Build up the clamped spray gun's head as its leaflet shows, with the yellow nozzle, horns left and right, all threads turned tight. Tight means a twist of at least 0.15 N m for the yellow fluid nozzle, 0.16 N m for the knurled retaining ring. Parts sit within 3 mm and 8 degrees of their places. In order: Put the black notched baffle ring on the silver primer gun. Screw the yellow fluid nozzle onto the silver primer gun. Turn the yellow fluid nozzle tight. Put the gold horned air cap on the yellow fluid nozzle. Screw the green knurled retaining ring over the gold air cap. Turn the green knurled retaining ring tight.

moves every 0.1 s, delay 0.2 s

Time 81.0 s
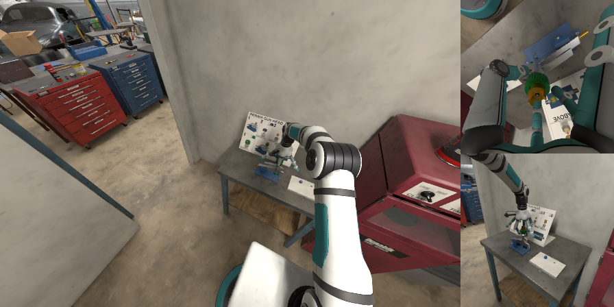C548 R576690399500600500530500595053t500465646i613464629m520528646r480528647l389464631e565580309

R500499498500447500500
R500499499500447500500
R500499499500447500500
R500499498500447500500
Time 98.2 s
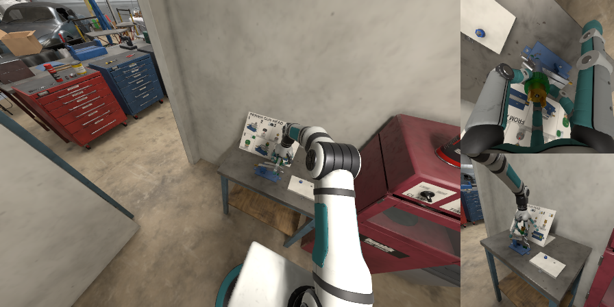C548 R577691400500600500440500580038t500473646i598468641m516522647r484523646l409470644e565581309

R501499498500553500500i496501502
R501499498500553500500
R501498498500554500500i495501502
R501498498500554500500
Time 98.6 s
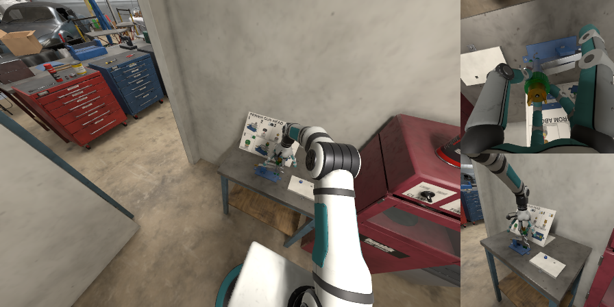C548 R577691399500600500524500597038t500473646i594470643m516522647r484523646l411471645e565581309

R501499498501553500500
R501498498501553500500i498501501
R501498498500553500500
R501498498500553500500
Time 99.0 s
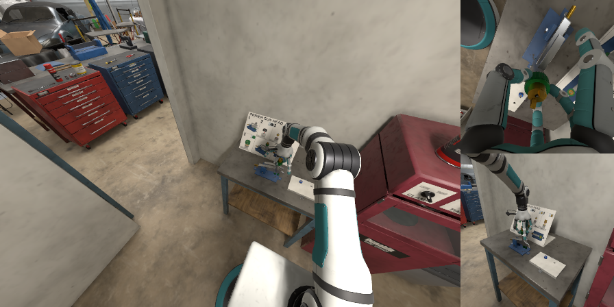C548 R577691399500600500581500558038t500473646i590470644m516522647r484523646l411471645e565581309

R500498498500553500500
R500498498500553500500
R501498498500553500500
R501498498500554500500
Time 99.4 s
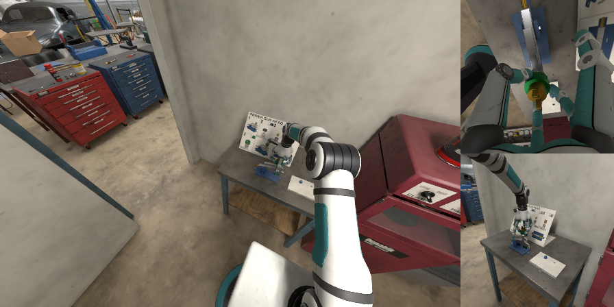C548 R577691399500600500596500473038t500473646i589471645m516522647r485523646l411471645e565581309

R501498498500554500500
R500498498500553500500
R500498498501550500500t500510496m494492496r504493497
R500498498501539500500t500503499m498497499r501498499
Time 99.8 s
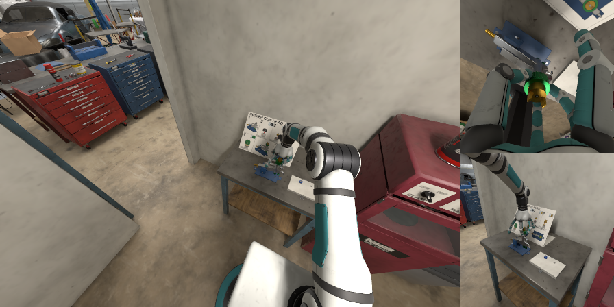C548 R577691399500600500548500412038t500473646i589471645m516521647r484522646l411471645e566581309

R500499498500524500500t500499500m501500500r500501500
R500499499500504500500m500501500
R500499499500487500500m500501500r499501500
R501499499500469500500t500499500m500501500
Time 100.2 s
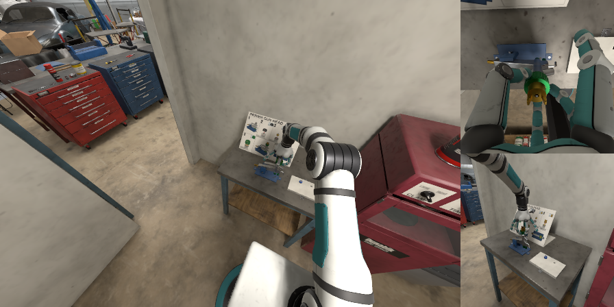C548 R577691399500600500513500401041t500471647i589471645m517522647r484524646l411471645e565581309

R501499499500456500500t500497500m502502500r498502500
R501499498500451500500t500494500i508497496m505505499r497505500l492497496
R500499498500451500500t500496500i515495491m503505499r497504500l487496492
R500499498500451500500i516495490l487496492
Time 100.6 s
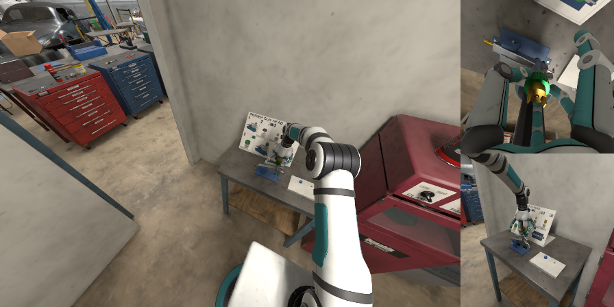C548 R577691400500600500558500418045t500469647i589471645m518524647r483525646l411471645e566581309

R500498499500450500500i514495490m500501500l487496491
R500499498500450500500i510497492l490496492
R501499498500451500500i507498494l492497494
R501499499500451500500i505499496l494498495
